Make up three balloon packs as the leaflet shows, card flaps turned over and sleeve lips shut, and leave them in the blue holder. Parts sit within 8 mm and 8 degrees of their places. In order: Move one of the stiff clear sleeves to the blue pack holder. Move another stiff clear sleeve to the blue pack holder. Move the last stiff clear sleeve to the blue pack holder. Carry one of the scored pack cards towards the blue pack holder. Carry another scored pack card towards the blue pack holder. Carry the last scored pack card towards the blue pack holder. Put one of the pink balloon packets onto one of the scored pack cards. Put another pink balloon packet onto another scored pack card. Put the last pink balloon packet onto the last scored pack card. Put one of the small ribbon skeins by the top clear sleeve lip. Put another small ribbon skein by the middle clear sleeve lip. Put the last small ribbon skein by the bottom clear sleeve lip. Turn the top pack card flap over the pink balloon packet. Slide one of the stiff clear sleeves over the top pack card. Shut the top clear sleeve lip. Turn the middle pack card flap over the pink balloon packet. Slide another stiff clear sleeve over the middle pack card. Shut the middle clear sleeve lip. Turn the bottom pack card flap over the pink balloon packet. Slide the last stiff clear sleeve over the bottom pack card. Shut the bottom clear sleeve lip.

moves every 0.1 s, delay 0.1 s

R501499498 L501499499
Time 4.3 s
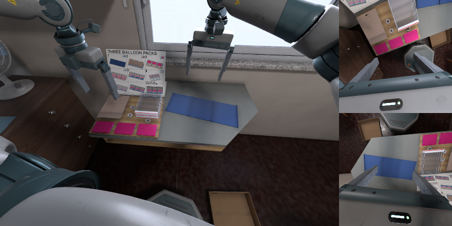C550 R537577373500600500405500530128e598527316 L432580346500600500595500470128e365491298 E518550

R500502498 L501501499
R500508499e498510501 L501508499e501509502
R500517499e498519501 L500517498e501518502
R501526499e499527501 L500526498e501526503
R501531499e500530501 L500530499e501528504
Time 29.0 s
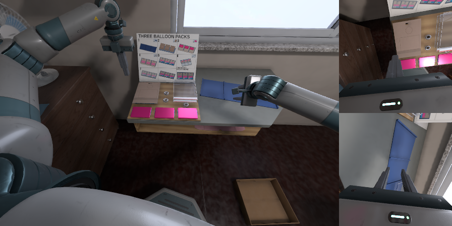C550 R590613384511571570511429570042e645568279 L443590396500600500600500496000e381544341 E518550

R430493490500496500500
R430493490500496500500
R431492490500496500500
R431493489500496500500
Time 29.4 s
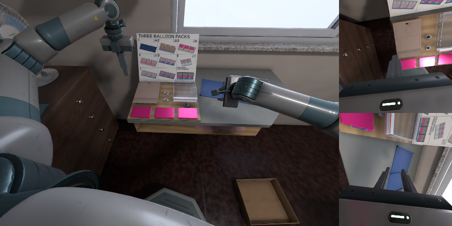C550 R563611380508571570507429570042e631569295 L444590396500600500600500496000e381544341 E518550

R431493489500496500500
R430494489
R431495490500497500500
R438504497500497500500
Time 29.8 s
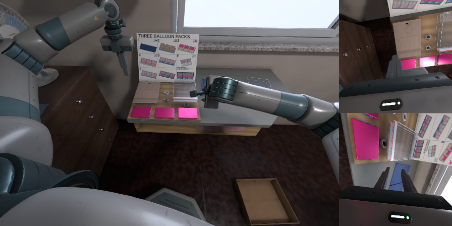C550 R543609377505571571505429571042e619570304 L444590396500600500600500496000e381544341 E518550

R448513505500497500500
R466520512
R482520514
R494514510500499501500
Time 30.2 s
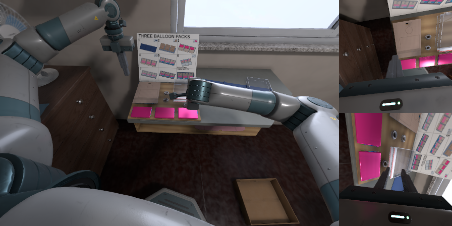C550 R524612378504571570503430571042e604573312 L444590396500600500600500496000e382544341 E518550

hold
hold
hold
hold
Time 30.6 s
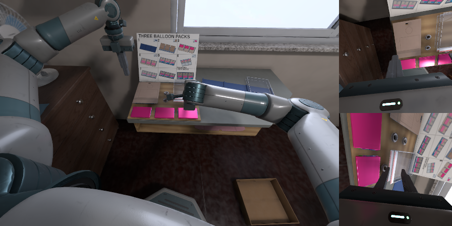C550 R523616381503571570503430571042e603575313 L444590396500600500600500496000e382544341 E518550

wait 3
R501499499
hold
hold
R502506504
R502511509501501500500
R502511513
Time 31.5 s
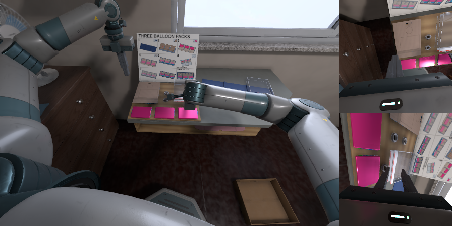C550 R523616381502571570503430571042e603575312 L444590396500600500600500496000e382544341 E518550

R501505513
R501500509
hold
hold
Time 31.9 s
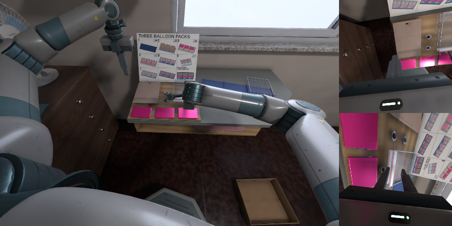C550 R523620386503571571503429571042e602576312 L444590396500600500600500496000e382544341 E518550

hold
R500499499500500500460
R500499499500500500460
R500499499500500500470
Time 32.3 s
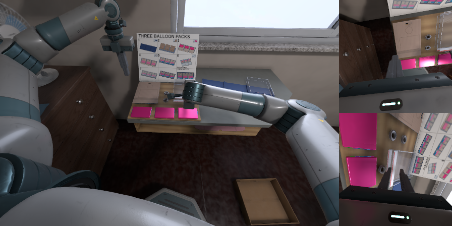C550 R523619386503571571503429571002e602576313 L444590396500600500600500496000e382544341 E518550

hold
hold
hold
hold
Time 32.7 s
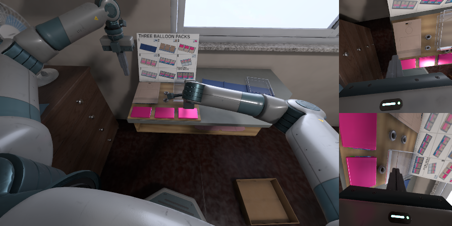C550 R523619386503571571503429570001e602576313 L444590396500600500600500496000e382544341 E518550

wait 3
R501482497
R501465498
R501446505
R501438514
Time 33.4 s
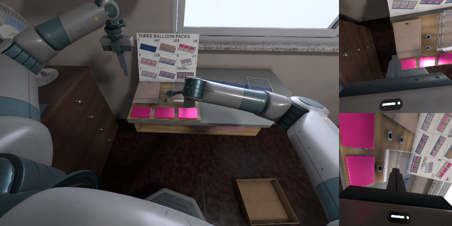C550 R523613386503571571503429570001e602574313 L444590396500600500600500496000e382544341 E518550

R501436527
R502439536
R503444545
R503448550
